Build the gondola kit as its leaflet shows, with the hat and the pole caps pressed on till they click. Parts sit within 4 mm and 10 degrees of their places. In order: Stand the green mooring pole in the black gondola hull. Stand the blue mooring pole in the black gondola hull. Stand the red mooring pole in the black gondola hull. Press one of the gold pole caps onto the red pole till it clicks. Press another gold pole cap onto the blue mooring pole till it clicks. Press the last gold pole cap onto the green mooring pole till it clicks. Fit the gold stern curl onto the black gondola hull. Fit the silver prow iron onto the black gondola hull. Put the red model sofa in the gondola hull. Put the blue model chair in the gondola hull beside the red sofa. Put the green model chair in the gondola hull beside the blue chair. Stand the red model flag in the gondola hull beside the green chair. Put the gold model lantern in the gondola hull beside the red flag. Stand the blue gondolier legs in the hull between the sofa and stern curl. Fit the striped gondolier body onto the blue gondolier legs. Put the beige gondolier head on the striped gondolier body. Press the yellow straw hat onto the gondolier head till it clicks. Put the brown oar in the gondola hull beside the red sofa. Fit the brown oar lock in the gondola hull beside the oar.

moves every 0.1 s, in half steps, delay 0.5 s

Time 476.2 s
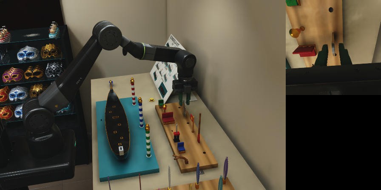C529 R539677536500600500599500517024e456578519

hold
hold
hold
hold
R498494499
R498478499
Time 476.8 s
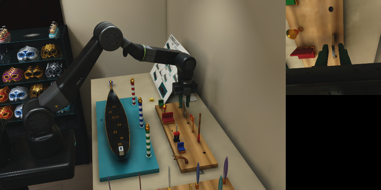C529 R539679536500600500599500517012e457579519

R496460498
R491444495
R484434487
R464434469
R441442450
R424456439
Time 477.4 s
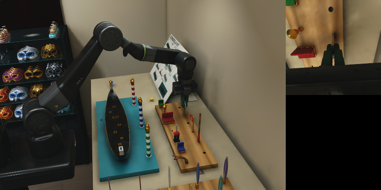C529 R539677536500600500599500517004e457579519

R418470433
R416480432
R417482430
R418482429
R420482425
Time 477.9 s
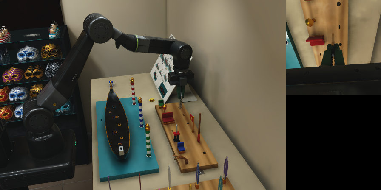C529 R532661530500600500599500517004e447567514

R424482423
R427482420
R434482417
R436482413
R438482412
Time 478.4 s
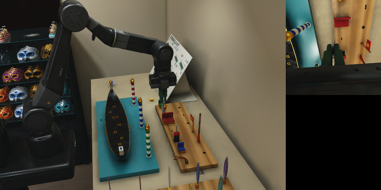C529 R509655512500600500599500517004e428553502

R442482410
R446482407
R446482405
R448484406
R450486407
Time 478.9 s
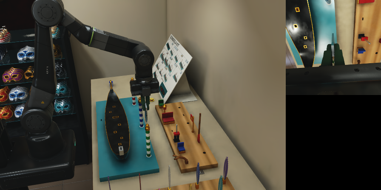C529 R490651490500600501599500517004e411545492

R457492415
R463500430
R479514459
R492524485
R501518498
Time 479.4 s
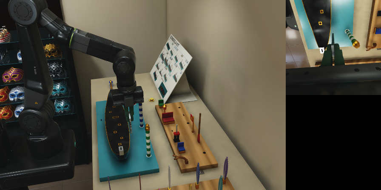C529 R475647465500600501599500517004e398542486

hold
hold
hold
hold
hold
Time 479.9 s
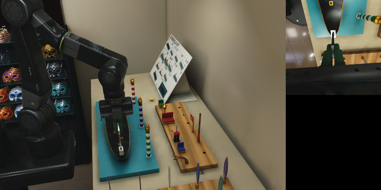C529 R467649450500600500599500517004e396541483

R501500503
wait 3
R498502499
R498506499
R498510499
R498510499
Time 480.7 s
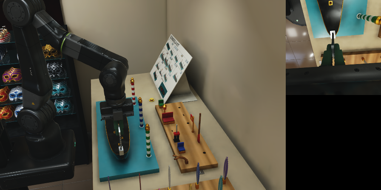C529 R467650450500600500599500517004e397542483

R498508499
R499508502
R499508502
R499508502
R498508499
R498510499
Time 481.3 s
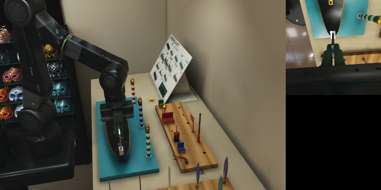C529 R467652450500600500599500517004e398542483

R499508502
hold
hold
hold
R498500499500502500517
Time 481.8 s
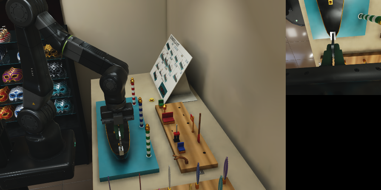C529 R467654450500600500599500517004e399542483

hold
R500500500500500500500
hold
hold
hold
R497490501
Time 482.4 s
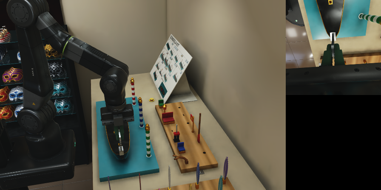C529 R467655450500600500599500516004e400542482

R497470501
R499452502
R502444505
R512452520500500500540
R533474549500500500540
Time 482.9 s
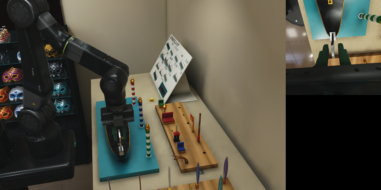C529 R467655450500600500599500516021e400542482

R548496576500500500540
R556512587500500500540
R556522587500500500540
R558526586
R556528587
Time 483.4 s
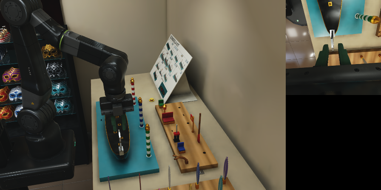C529 R468644451500600500599500516021e394541484

R556528587
R556528587
R556526585
R556526585
R556526587
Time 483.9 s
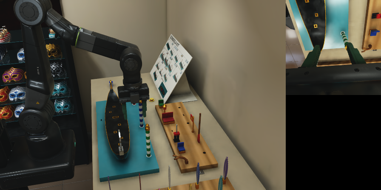C529 R483647473500600499599501516071e404543488

R554526586
R555526584
R554532581
R550544577
R540554565
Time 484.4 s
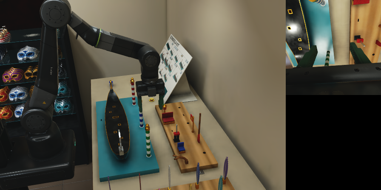C529 R499655496500600499599501516076e420548496

R526562541
R512560520
R503546506
R499528502
R498512499
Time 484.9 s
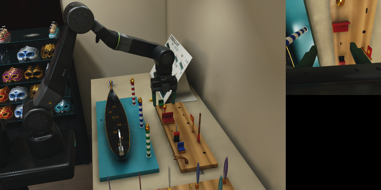C529 R514664519499600499599501516076e436558508

hold
hold
hold
hold
R497498496
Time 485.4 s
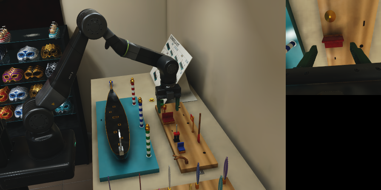C529 R518677525500600500599500516076e444565513

hold
R496496498
hold
R498498499
hold
R498508499
R498524499
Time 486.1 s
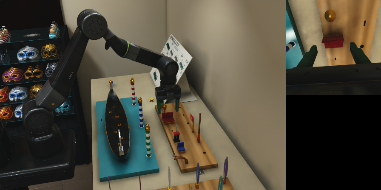C529 R518678525500600500599500516076e444565513

R498540499
R498548499
R498546499
R498538499
R496524498
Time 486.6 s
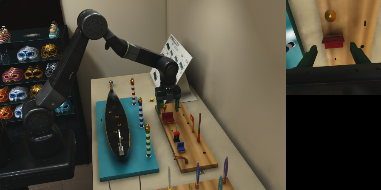C529 R518679525500600500599500516076e444565513

R496510498
hold
hold
R500498500500500500460
R500498500500500500460
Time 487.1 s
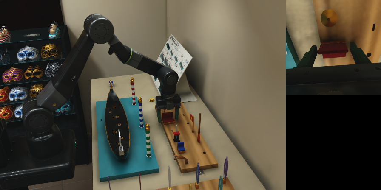C529 R518691525500600500599500516076e449570515

R498498499500500500460
hold
hold
R498498499501500498460
R498500499500500500490
R498500499500500500490
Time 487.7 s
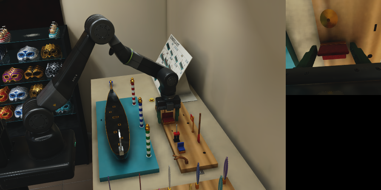C529 R518692525500600500599500516076e450571515

R498490499500500500490
R498472499
R496450498
R493434501
R481426506
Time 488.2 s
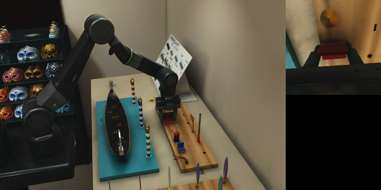C529 R518691525500600500599500516055e450571515

R456422515
R429434523
R408460532
R399486532
R392500524
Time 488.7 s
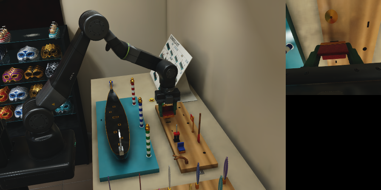C529 R517680525500600500599500516055e445566513

R390502511
R387502498
R389504486
R392504473
R399506468
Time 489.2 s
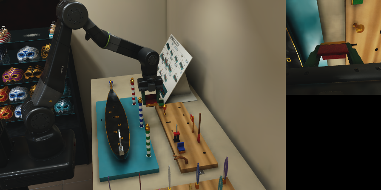C529 R495669533501600500599500516055e427554512

R411512468
R434520476
R465526488
R490526497
hold
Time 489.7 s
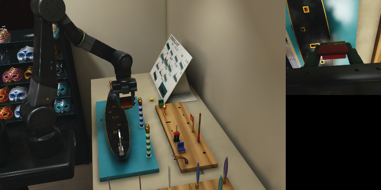C529 R466670530501600500599500516055e408546507

R501502498
hold
hold
hold
hold
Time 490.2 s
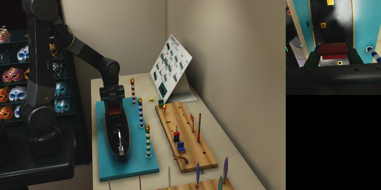C529 R454676526500600500599500516055e402544505

R500500500
hold
R500500500
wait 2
R501502498
R501506498
R500510500
R500510500
R498508499
R499508497
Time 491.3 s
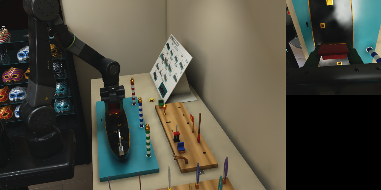C529 R454676526500600500599500516055e402544505

R500508500
R500508500
R498508499
R499510497
R501508498
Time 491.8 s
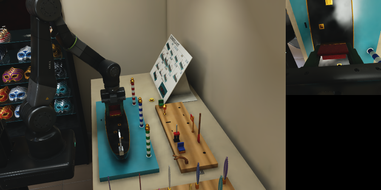C529 R454679526500600500599500516055e404545507

hold
hold
R498502499501500498517
hold
hold
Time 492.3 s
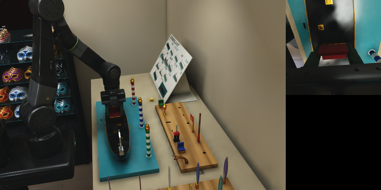C529 R454681526500600500599500516055e407546508

hold
R500496500
R500478500
R498458499
R499446497
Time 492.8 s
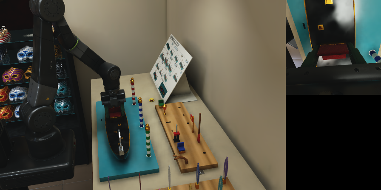C529 R454682526500600500599500516072e407546509

R502442496
R511446483
R528450465
R547466441
R561486424
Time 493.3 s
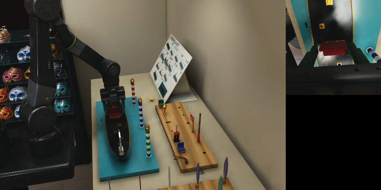C529 R454676526500600500599500516072e403544506

R570498417
R572502416
R576504418
R578504422
R583504426
